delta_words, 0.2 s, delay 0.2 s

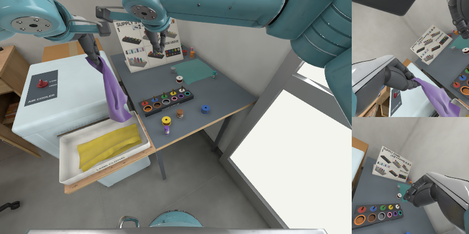R -59 186 431, -8 96 28, 16 -26 95, 0, tips 12 50 121, 22 44 123, 3 54 126. L -232 186 377, -9 96 28, 29 29 -91, 0, tips 14 -38 125, 20 -51 126, 5 -48 125. Base. Head 0 50. Camera 518, 0 77 64, 100 0 0

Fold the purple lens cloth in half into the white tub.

R right 2 tipleft 1t506514493i498492496m502490495 L right 2 tipaway 0t503480493i499514495m500505498 B440544597 E499500
